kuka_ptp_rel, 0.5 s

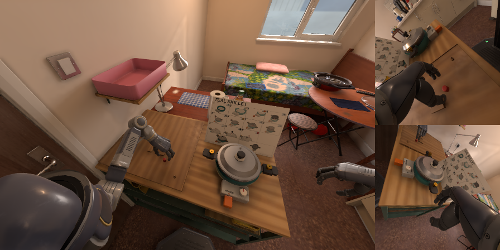R joints 80 64 -60 78 92 -96 -65, 432 -425 193, 0 0 -100, 53 85 1, 39, tips 15 20 124, 24 74 126, 6 74 125, -10 40 66, -21 38 60. L joints 53 35 -44 79 63 -106 -87, 439 263 62, 0 0 -100, -1 100 0, 52, tips 15 -13 124, 24 -80 126, 6 -80 125, -10 -40 66, -21 -39 60. Torso joints 608. Base. Camera 111 24 673, 69 21 -69, 30 -96 0

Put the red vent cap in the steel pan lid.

R: PTP_REL {A1 0.02, A2 0.00, A3 0.00, A4 0.07, A5 0.00, A6 0.00, A7 0.05}
R: GRIP(39.1)
L: PTP_REL {A1 0.38, A2 -0.35, A3 0.06, A4 -0.85, A5 -0.31, A6 0.53, A7 -0.96}
L: GRIP(46.9)
L: SET_thumb({thumb_x 0.1, thumb_y -4.6, thumb_z 0.0})
L: SET_index({index_x -1.0, index_y 5.2, index_z 0.0})
L: SET_middle({middle_x 1.0, middle_y 4.1, middle_z 0.0})
